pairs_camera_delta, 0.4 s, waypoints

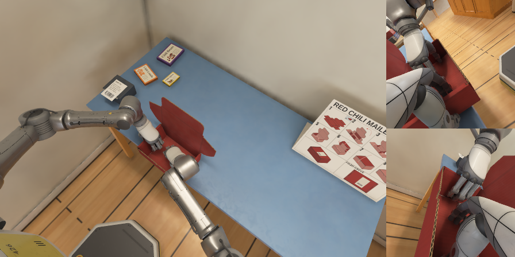R -93 161 1046, -1 46 89, -51 -77 40, 75, tips 11 6 134, 25 96 135, 6 97 135, -11 97 131. L -208 71 1072, -14 38 91, -78 -61 14, 38, tips 15 -29 133, 25 -82 135, 7 -83 135, -11 -82 131. Base. Camera 1828, 3 -45 -89

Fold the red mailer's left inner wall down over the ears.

R: position x=+0 y=+9 z=+9 rotation rx=-2.6 ry=+0.5 rz=-0.4 grip=+2 thumb thumb_x=+0 thumb_y=+0 thumb_z=+0 index index_x=+0 index_y=+0 index_z=+0 middle middle_x=+0 middle_y=+3 middle_z=+3 ring ring_x=+0 ring_y=+0 ring_z=+0 | L: position x=+0 y=-1 z=+5 rotation rx=+0.0 ry=+0.4 rz=-0.1 grip=-7 thumb thumb_x=+0 thumb_y=-3 thumb_z=+0 index index_x=+0 index_y=+4 index_z=+0 middle middle_x=+0 middle_y=+3 middle_z=+0 ring ring_x=+0 ring_y=+1 ring_z=+0
